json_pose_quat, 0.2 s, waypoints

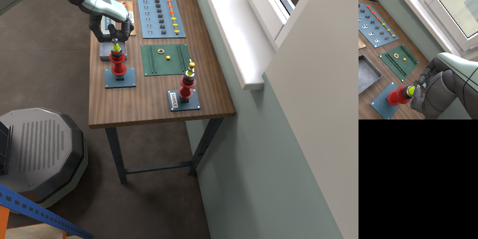R 539 -66 953, 1 -13 -99, 99 11 0, 2, tips 22 42 128, 24 74 131, 8 52 85, -13 49 76. Base. Camera 529 -666 1467, 23 48 -85, 96 -24 13
{"arm": {"position": [0.539, -0.066, 0.953], "rotation": [0.048, 0.666, 0.743, -0.046], "gripper": 0.002, "thumb": [0.022, 0.042, 0.128], "index": [0.024, 0.074, 0.131], "middle": [0.008, 0.052, 0.085], "ring": [-0.013, 0.049, 0.076]}, "base": [0.000, 0.000, 0.000]}

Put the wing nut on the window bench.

{"arm": {"position": [0.539, -0.066, 0.968], "gripper": 0.001, "thumb": [0.022, 0.043, 0.128], "index": [0.024, 0.072, 0.130], "middle": [0.008, 0.052, 0.082], "ring": [-0.013, 0.049, 0.073]}}
